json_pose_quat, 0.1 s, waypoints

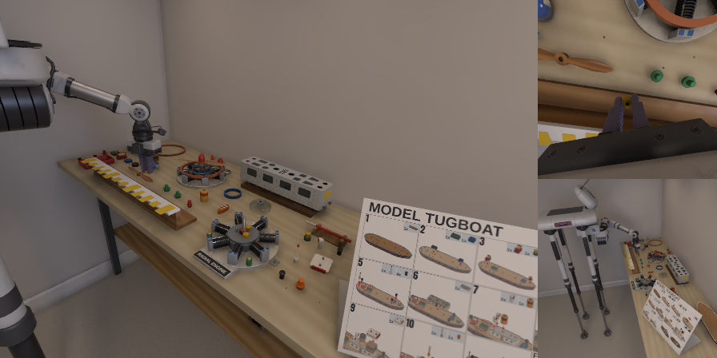R 596 205 82, 0 0 -100, 38 -93 0, 15. Base. Camera 120 -696 501, 75 52 -41, 60 -80 8
{"arm": {"position": [0.596, 0.205, 0.082], "rotation": [0.001, 0.981, 0.193, 0.001], "gripper": 0.015}, "base": [0.000, 0.000, 0.000]}

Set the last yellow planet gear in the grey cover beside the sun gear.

{"arm": {"position": [0.594, 0.141, 0.082], "rotation": [0.007, 0.995, 0.099, -0.001], "gripper": 0.009}}
